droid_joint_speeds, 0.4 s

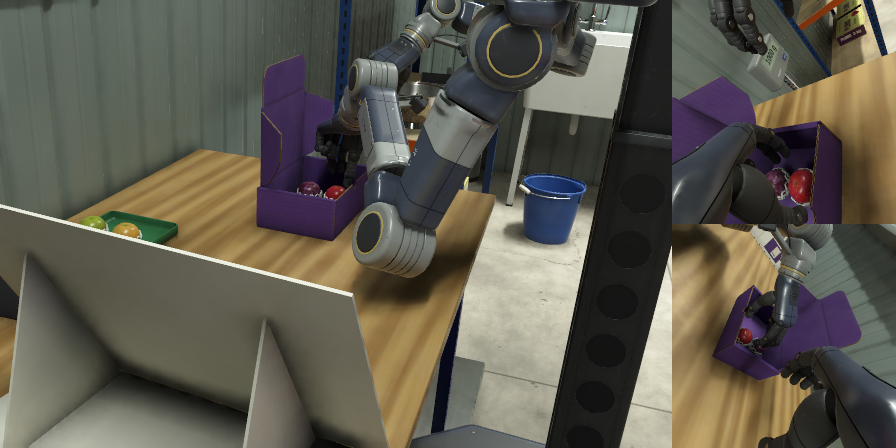R joints 94 72 -84 119 102 -64 -61, 390 -245 953, 34 2 -94, 25 96 12, 73, tips 15 3 124, 21 91 125, 4 90 125, -13 91 122, -27 91 108. L joints 14 26 -62 112 18 -81 3, 391 -59 857, 11 0 -99, -60 79 -6, 58, tips 15 -10 125, 24 -83 125, 6 -84 126, -10 -40 66, -21 -39 59. Torso joints 539. Base. Camera -39 1136 1280, 32 -87 -38, -93 -36 6

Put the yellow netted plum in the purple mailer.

[0.00, 0.00, 0.00, 0.00, 0.00, 0.00, 0.00, 0.24, 0.000, 0.000, 0.000, 0.000, 0.000, 0.000, 0.000, 0.000, 0.000, 0.000, 0.000, 0.000, 0.000, 0.000, 0.000, 0.54, -0.26, 0.05, 0.60, 0.08, -0.42, -0.35, 0.39, 0.000, 0.000, 0.000, 0.000, -0.002, 0.002, 0.000, 0.000, 0.000, 0.000, 0.000, 0.000, 0.000, 0.000, 0.000, 0.000, 0.000, 0.000, 0.000]
